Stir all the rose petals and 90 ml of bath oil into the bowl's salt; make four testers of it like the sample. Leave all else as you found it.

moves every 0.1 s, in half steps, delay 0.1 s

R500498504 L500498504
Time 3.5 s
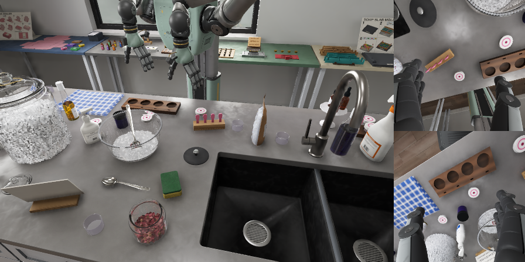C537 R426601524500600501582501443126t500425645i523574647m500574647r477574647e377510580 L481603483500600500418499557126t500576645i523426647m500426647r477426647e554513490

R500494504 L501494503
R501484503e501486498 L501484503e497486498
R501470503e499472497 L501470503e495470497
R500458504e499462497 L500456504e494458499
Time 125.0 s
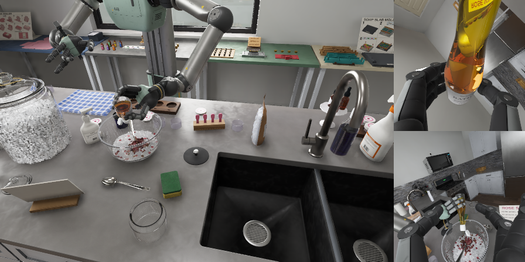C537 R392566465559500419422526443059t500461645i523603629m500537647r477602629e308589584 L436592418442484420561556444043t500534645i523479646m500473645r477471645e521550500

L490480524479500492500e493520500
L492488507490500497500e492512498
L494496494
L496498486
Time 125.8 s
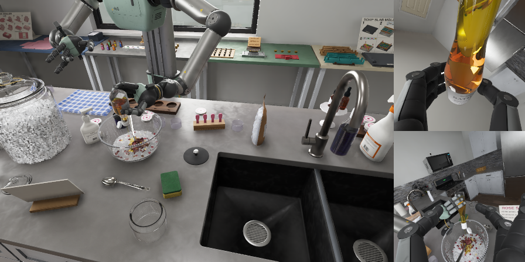C537 R392566465559500419422526443059t500461645i523603629m500537647r477602629e308589584 L435590417441478422563548439043t500534645i523479646m500473645r477471645e519552500

L517496494
L520496498
L522496499
L523496504
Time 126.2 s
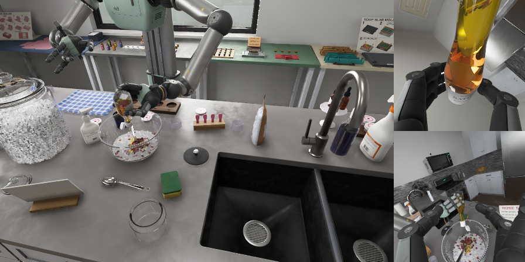C537 R392566465559500419422526443059t500461645i523603629m500537647r477602629e308589584 L440590415441478422563548439043t500534645i523479646m500473645r477471645e521552501

L523498509
L519498516
L513496521
L505496526
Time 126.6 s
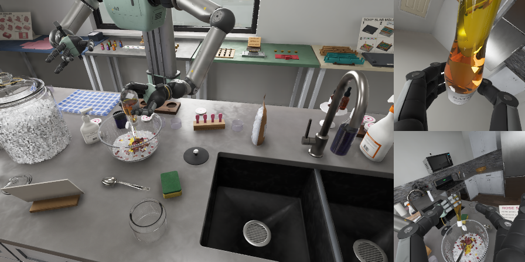C537 R392566465559500419422526443059t500461645i523603629m500537647r477602629e308589584 L444590417441479422563548439043t500534645i523479646m500473645r477471645e524551503

L503496527
L501496526
L498496527
L496496527
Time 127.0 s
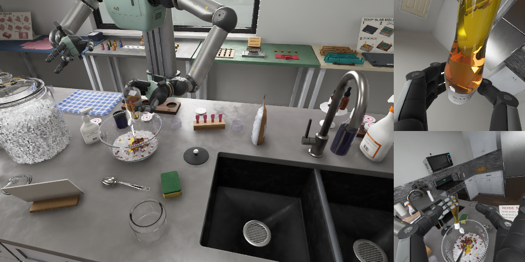C537 R392566465559500419422526443059t500461645i523603629m500537647r477602629e308589584 L444590422441479422563548439043t500534645i523479646m500473645r477471645e526550505

L494496526
L490496524
L487496522
L482496522
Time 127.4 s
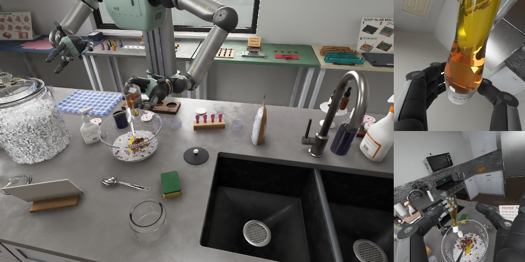C537 R392566465559500419422526443059t500461645i523603629m500537647r477602629e308589584 L443590427441478422563548439043t500534645i523479646m500473645r477471645e526550506

L482496519
L480496518
L479496516
L476498514
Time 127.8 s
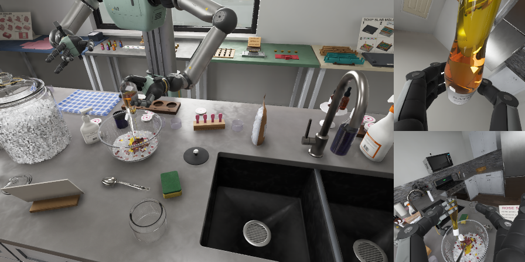C537 R392566465559500419422526443059t500461645i523603629m500537647r477602629e308589584 L439590430442478422563548439043t500534645i523479646m500473645r477471645e525552505

L475498511
L475496506t500469490m500516496r500516495
L476496502
L475496499
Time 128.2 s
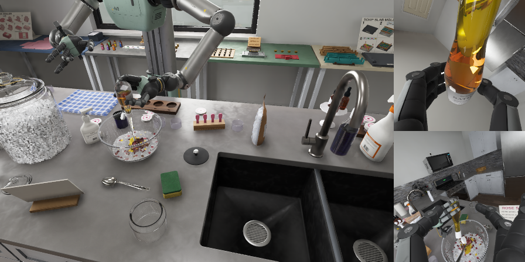C537 R392566465559500419422526443059t500461645i523603629m500537647r477602629e308589584 L433590431442478422563548439043t500534645i523479646m500473645r477471645e523553503

L476496498
L478496494
L479496492
L481496489
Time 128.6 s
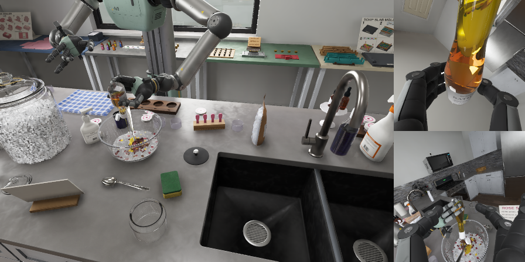C537 R392566465559500419422526443059t500461645i523603629m500537647r477602629e308589584 L428589429442478422563548439043t500534645i523479646m500473645r477471645e520555501

L484498488
L491498495
hold
hold
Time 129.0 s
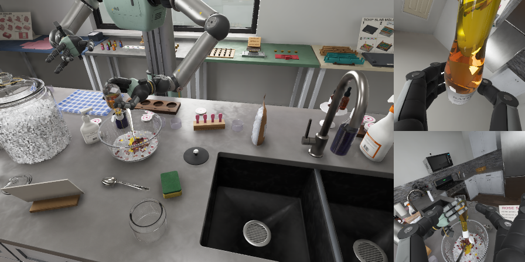C537 R392566465559500419422526443059t500461645i523603629m500537647r477602629e308589584 L426590427441478422563548439043t500534645i523479646m500473645r477471645e518555500

L500496504
hold
L497496501
L494498494
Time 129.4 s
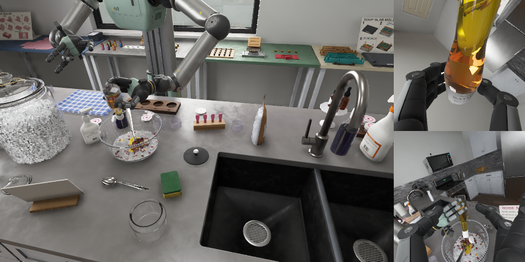C537 R392566465559500419422526443059t500461645i523603629m500537647r477602629e308589584 L426590427441478422563548439043t500534645i523479646m500473645r477471645e518555500

L491498488
L490496482
L492496482
L497498482
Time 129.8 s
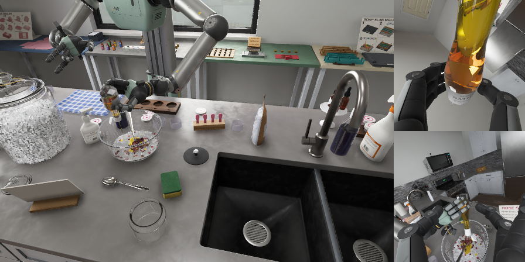C537 R392566465559500419422526443059t500461645i523603629m500537647r477602629e308589584 L425590422441478422563548439043t500534645i523479646m500473645r477471645e516556499

L499496481
L502496480
L505496480
L508496482
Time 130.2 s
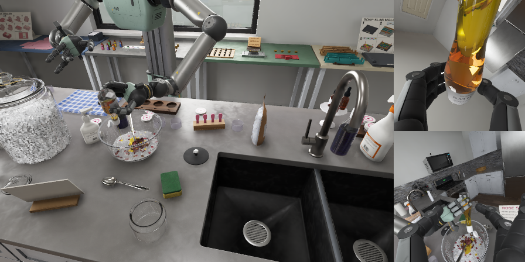C537 R392566465559500419422526443059t500461645i523603629m500537647r477602629e308589584 L426590417441478422563548439043t500534645i523479646m500473645r477471645e515556498

L510496483
L514496485
L516496488
L519498491
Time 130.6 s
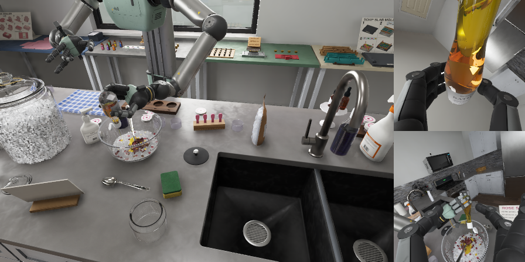C537 R392566465559500419422526443059t500461645i523603629m500537647r477602629e308589584 L429590413441478422563548439043t500534645i523479646m500473645r477471645e516555498

L520498493
L519496495
L521496496
L523496500
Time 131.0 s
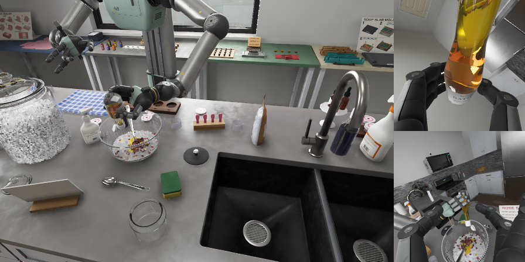C537 R392566465559500419422526443059t500461645i523603629m500537647r477602629e308589584 L433590411441478422563548439043t500534645i523479646m500473645r477471645e518555499

L523496504
L521496508
L520496509
L521496512e504494500
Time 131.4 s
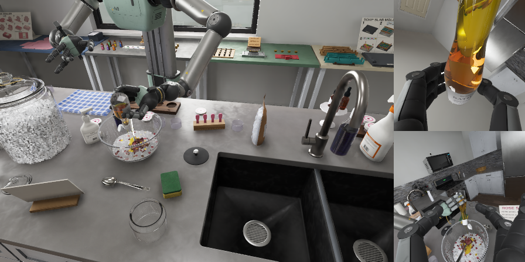C537 R392566465559500419422526443059t500461645i523603629m500537647r477602629e308589584 L438590412441478422563548439043t500534645i523479646m500473645r477471645e520553501

L519498516
L518496517
L516496521
L513496521
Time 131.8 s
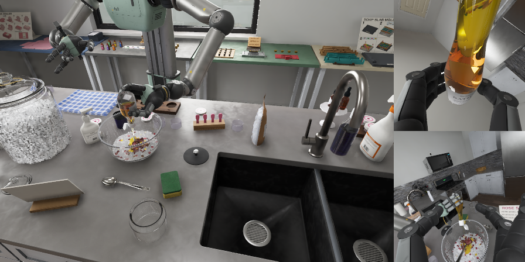C537 R392566465559500419422526443059t500461645i523603629m500537647r477602629e308589584 L443590415441479422563548439043t500534645i523479646m500473645r477471645e523552503

L511496525
L508496526
L504496525
L501496526
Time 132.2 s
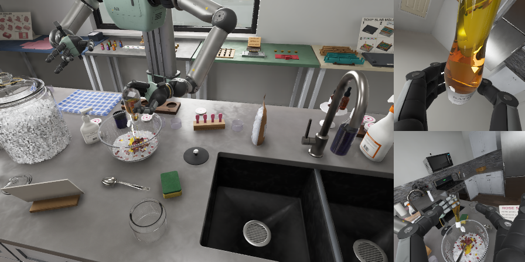C537 R392566465559500419422526443059t500461645i523603629m500537647r477602629e308589584 L444590420441478422563548439043t500534645i523479646m500473645r477471645e526551505

L500498528
L496498527
L492496525
L490496524
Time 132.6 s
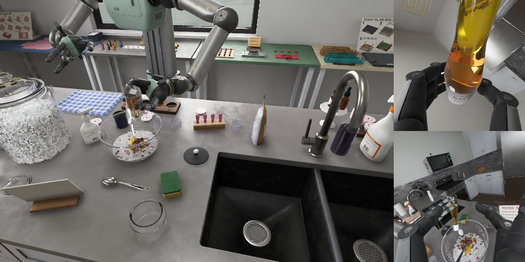C537 R392566465559500419422526443059t500461645i523603629m500537647r477602629e308589584 L444590425441478422563548439043t500534645i523479646m500473645r477471645e527551506

L489496523
L484496523
L481498521
L478498517
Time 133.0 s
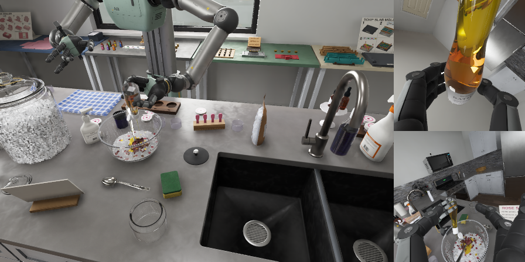C537 R392566465559500419422526443059t500461645i523603629m500537647r477602629e308589584 L441590429441478422563548439043t500534645i523479646m500473645r477471645e527552506

L478496515
L477496512i500512496r500516497
L478496510
L475496506
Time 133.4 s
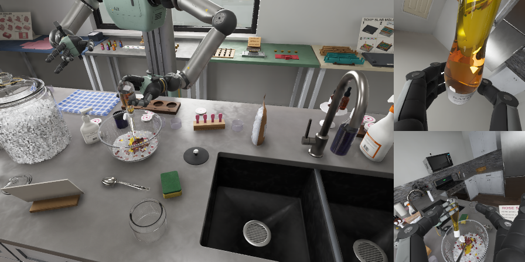C537 R392566465559500419422526443059t500461645i523603629m500537647r477602629e308589584 L436590431441478422563548439043t500533645i523479646m500473645r477471645e525553505

L475496504
L477496500e481504484
L476496498
L478496494
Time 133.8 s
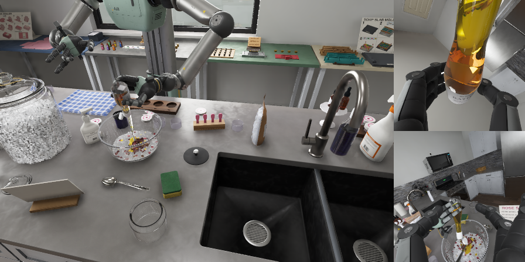C537 R392566465559500419422526443059t500461645i523603629m500537647r477602629e308589584 L431590430441478422563548439043t500533645i523479646m500473645r477471646e522554502

L479498492
L480498491
L482496487
L486496485
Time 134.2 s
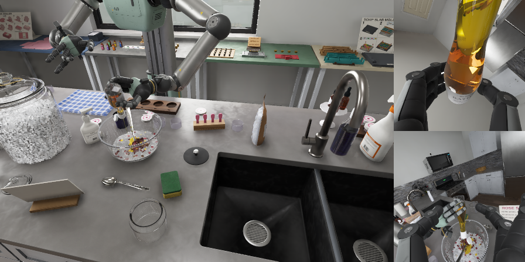C537 R392566465559500419422526443059t500461645i523603629m500537647r477602629e308589584 L427590427441478422563548439043t500533645i523479646m500473645r477471646e519556500

L487498483
L490498482
L494496483
L498496480
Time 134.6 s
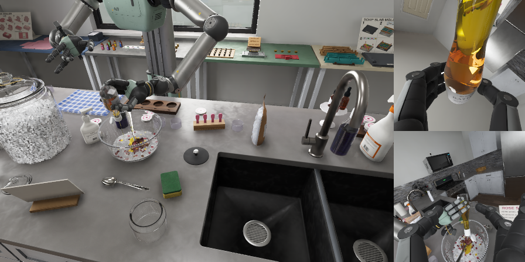C537 R392566465559500419422526443059t500461645i523603629m500537647r477602629e308589584 L425590422441478422563548439043t500533645i523479646m500473645r477471646e516556499

L499496481
L502496480
L505496480
L508496482
